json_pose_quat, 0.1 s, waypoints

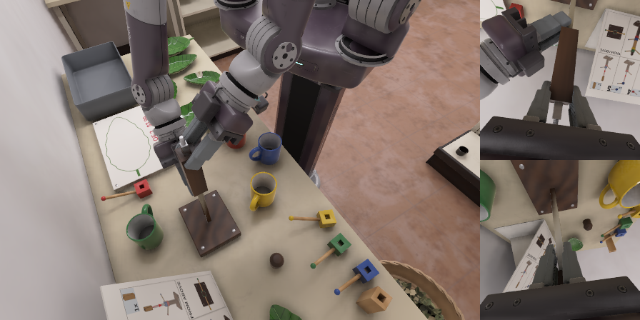R 504 68 183, 22 60 -76, -94 35 0, 14. L 505 86 324, 67 -25 -70, 34 94 -1, 31. Base. Camera 644 333 694, -42 -38 -82, -65 76 -2
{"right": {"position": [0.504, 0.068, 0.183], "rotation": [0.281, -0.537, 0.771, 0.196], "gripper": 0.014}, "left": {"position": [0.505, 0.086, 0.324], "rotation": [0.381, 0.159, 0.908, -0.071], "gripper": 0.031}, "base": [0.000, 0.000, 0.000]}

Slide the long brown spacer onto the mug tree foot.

{"right": {"position": [0.504, 0.068, 0.184], "rotation": [0.282, -0.534, 0.772, 0.197], "gripper": 0.035}, "left": {"position": [0.505, 0.085, 0.324], "rotation": [0.381, 0.160, 0.908, -0.069], "gripper": 0.021}, "base": [0.000, -0.001, 0.001]}
